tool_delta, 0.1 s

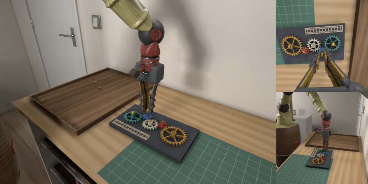R 39 368 557, -1 100 0, -79 0 62, 14. Camera 1277, 0 48 88, 100 0 0

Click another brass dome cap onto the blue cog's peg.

R501502503500500500486
